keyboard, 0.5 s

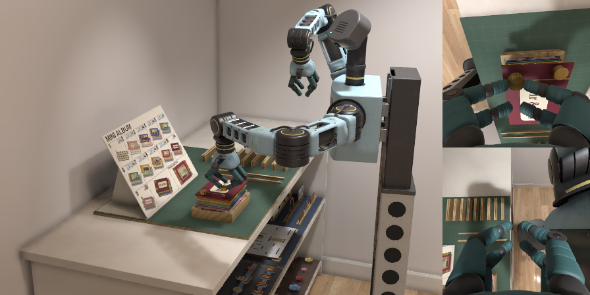R 292 491 2110, 17 88 45, 93 0 -36, 11, tips 19 -13 130, 19 14 131, -19 14 131, -19 -14 131. L 15 741 1805, 3 100 9, -91 0 41, 17, tips 19 16 109, 19 -17 109, -19 -13 107, -19 13 107. Base. Camera 1669, 0 32 95, 100 0 0

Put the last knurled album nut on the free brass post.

L> f11 w1 x15
